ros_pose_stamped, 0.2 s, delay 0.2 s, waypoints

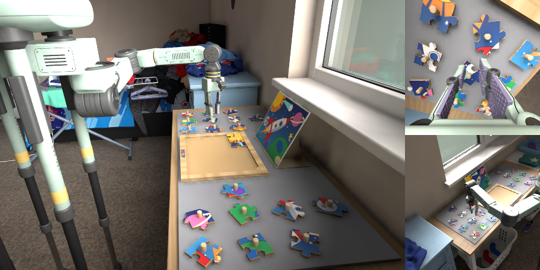R 627 280 75, 0 -1 -100, -92 -39 0, 26. Base. Camera 472 -826 452, 9 91 -41, 99 -11 -3
pose: {position: {x: 0.6267, y: 0.2799, z: 0.0751}, orientation: {x: 0.833, y: -0.553, z: 0.001, w: 0.003}}
gripper: {position: 0.0262}
base: {forward: 0.0000, left: 0.0000, turn_left: 0.000}

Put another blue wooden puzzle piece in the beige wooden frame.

pose: {position: {x: 0.6150, y: 0.3250, z: 0.0693}, orientation: {x: 0.886, y: -0.464, z: -0.001, w: -0.001}}
base: {forward: 0.0000, left: 0.0005, turn_left: 0.001}
